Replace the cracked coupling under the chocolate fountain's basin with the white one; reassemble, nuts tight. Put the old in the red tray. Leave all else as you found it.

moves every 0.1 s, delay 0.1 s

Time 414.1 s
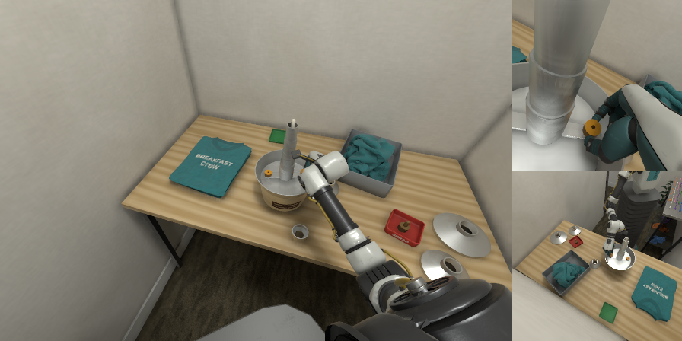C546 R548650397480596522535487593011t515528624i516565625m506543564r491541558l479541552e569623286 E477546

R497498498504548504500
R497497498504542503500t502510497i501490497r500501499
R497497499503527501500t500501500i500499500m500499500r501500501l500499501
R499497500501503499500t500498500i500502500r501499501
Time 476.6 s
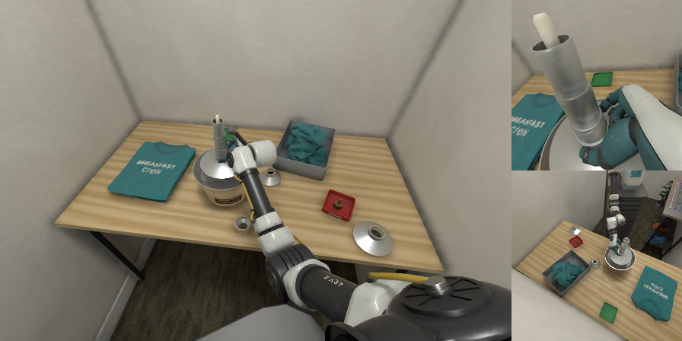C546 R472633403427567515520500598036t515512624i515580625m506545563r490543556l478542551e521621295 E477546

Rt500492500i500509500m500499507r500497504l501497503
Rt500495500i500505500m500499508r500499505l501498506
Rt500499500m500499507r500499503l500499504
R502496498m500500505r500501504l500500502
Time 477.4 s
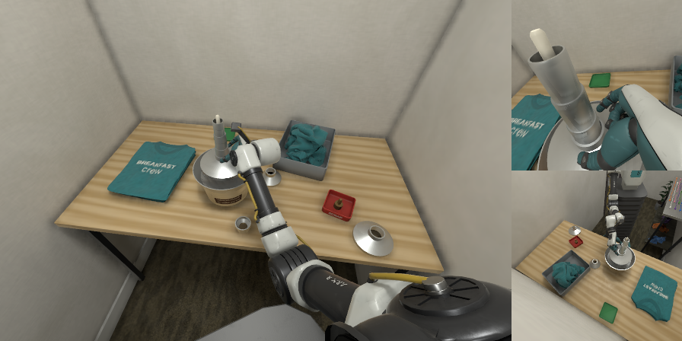C546 R478628401427567516521500598046t515505624i515588625m506543574r490542564l478540557e525622294 E477546

R537487484499508499500r500499501
R540498479499513500500r500499501
R542506475500517500500
R543512473500519500500r500499501l501499501
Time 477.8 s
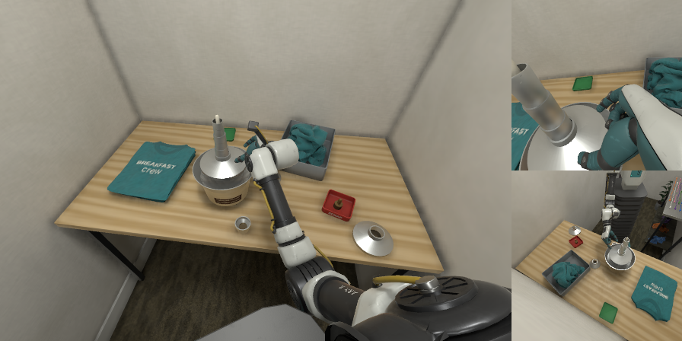C546 R494627395431567527536500593046t515505624i515588625m506543574r490541565l478540559e534628286 E477546

R543514472499520499500
R543515473499520499500
R543515473500520500500
R543515474500520500500
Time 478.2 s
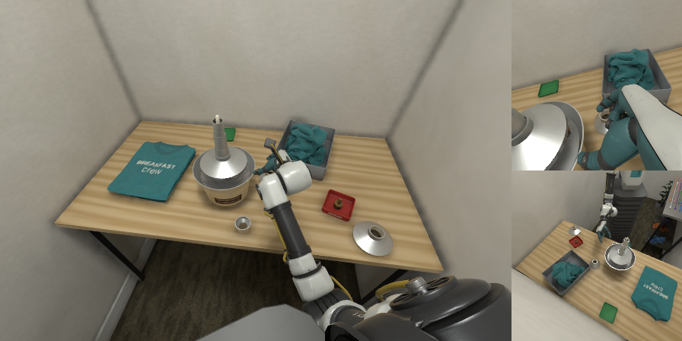C546 R513633385441568544561501580046t515505624i515588625m506543574r490540566l479539560e542633271 E477546

R542514474499520499500
R542514474499521499500
R543515474499521499500
R543515474499521500500
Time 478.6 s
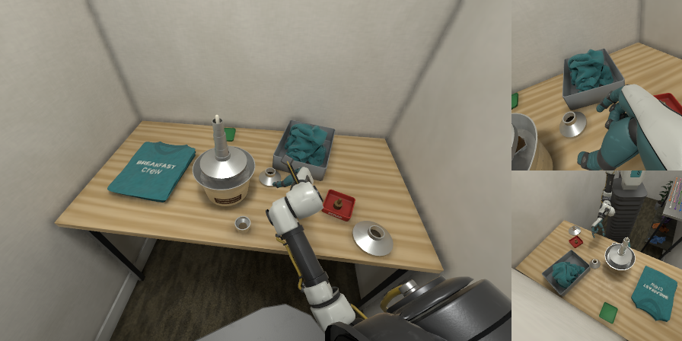C546 R531639375456568558581501559046t515505624i515588625m506543574r490540566l479539560e551634259 E477546

R542515475500520500500
R542515475500520499500
R542515475499520499500
R541515475499520499500
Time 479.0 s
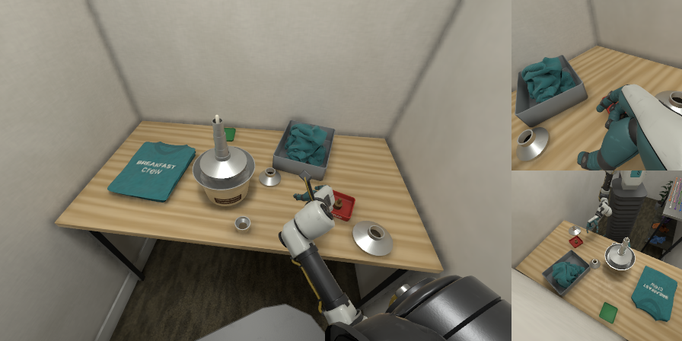C546 R547645367472569567593501538046t515505624i515588625m506543574r490540566l479539560e559633252 E477546

R541515476499521499500
R541514476499521499500
R542514476499520500500
R542515476499520500500
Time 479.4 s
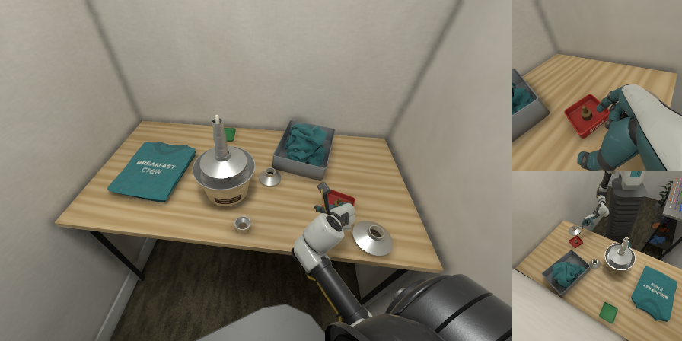C546 R567652356494570572600501507046t515505624i515588625m506543574r490540566l479539560e571628245 E477546

R542515476499520499500
R541514476499521499500
R541514477499521499500
R540514478499520500500
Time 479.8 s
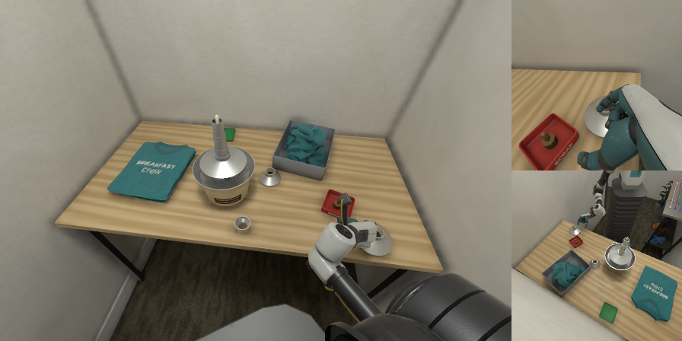C546 R585658346515570570598501479046t515505624i515588625m506543574r490540566l479539560e580624244 E477546

R539513479499519499500
R533511482499516499500
R523507487499512500500
R513504492499507500500
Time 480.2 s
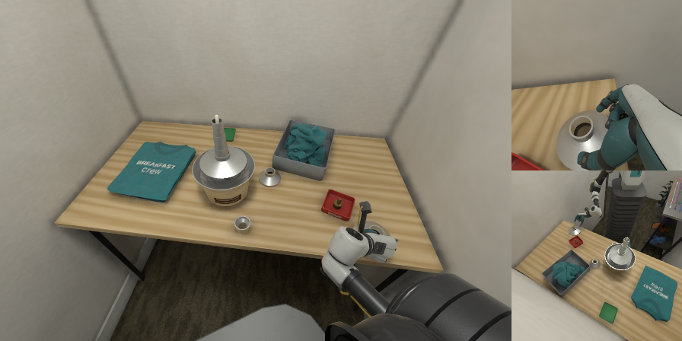C546 R598663339529570565591500459046t515505624i515588625m506543574r490540566l479539560e586620245 E477546

hold
hold
hold
R499499501
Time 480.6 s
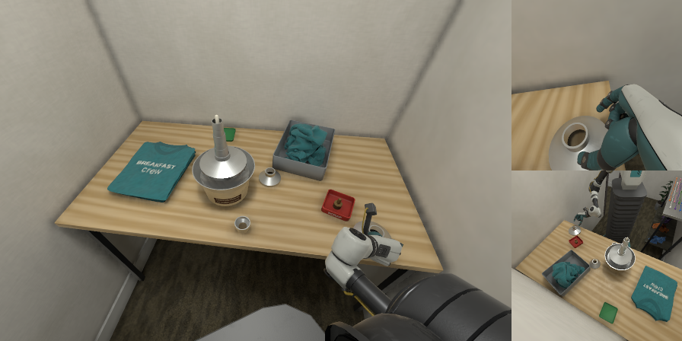C546 R601664337532571563590500455046t515505624i515588625m506543574r490540566l479539560e588619245 E477546

hold
R500503504
R502507508
R504513513
R506517516500501500500
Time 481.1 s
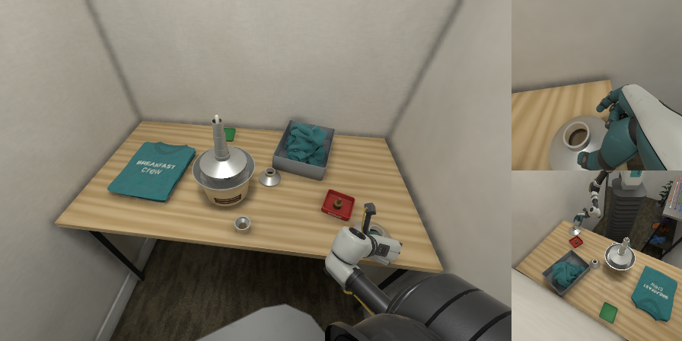C546 R602665339531571563590500456046t515505624i515588625m506543574r490540566l479539560e587620246 E477546

R506517516
R505515514
R504510510t500506500i500494500m500500499l500500499
R502506507t500503500i500497500m500501500l500501500
